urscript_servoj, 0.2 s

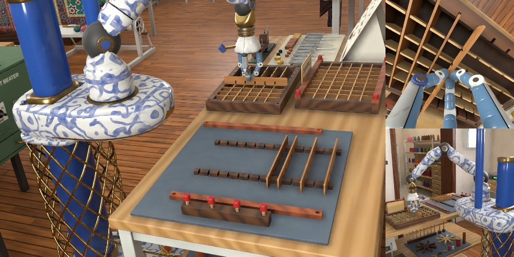R joints -45 46 12 91 -16 46 -26, 368 401 66, 2 -5 -100, -2 100 -5, 0, tips 0 -10 147, 5 4 146, -6 4 146. Torso joints 579. Base. Camera 871 -1140 671, -39 81 -44, 92 38 -12
servoj([-0.7861, 0.8093, 0.2166, 1.5947, -0.2799, 0.8002, -0.4480])
rq_move(255)
set_thumb([0.000, -0.010, 0.147])
set_index([0.005, 0.004, 0.146])
set_middle([-0.006, 0.004, 0.146])
set_torso([0.579])
set_base([0.000, 0.000, 0.0000])

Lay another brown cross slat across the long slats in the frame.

servoj([-0.7889, 0.8179, 0.2146, 1.5930, -0.2819, 0.7936, -0.4448])
rq_move(240)
set_thumb([0.000, 0.007, 0.137])
set_index([-0.013, -0.008, 0.133])
set_middle([0.012, -0.007, 0.132])
